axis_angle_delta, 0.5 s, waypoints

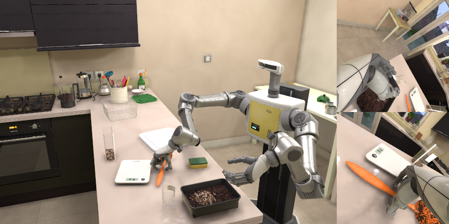R 787 -105 5, 0 0 -100, 76 -65 0, 21, tips 15 25 123, 17 76 124, 7 47 80, -10 44 71. L 744 331 222, 36 -90 -24, -77 -43 47, 38, tips 14 -24 134, 25 -78 135, 7 -78 135, -12 -79 132. Base. Camera 1443 986 791, -51 -79 -34, -84 55 -2

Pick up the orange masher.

right position: 0.0 0.0 -0.3; gripper: 1.3; thumb: 0.1 0.6 0.0; index: 0.0 -0.5 0.0; middle: 0.0 0.0 0.0; ring: 0.0 0.0 0.0
left position: 0.0 0.0 0.0; thumb: 0.0 0.0 0.0; index: 0.0 0.0 0.0; middle: 0.0 0.0 0.0; ring: 0.0 0.0 0.0
base: 0.0 0.0 0.0
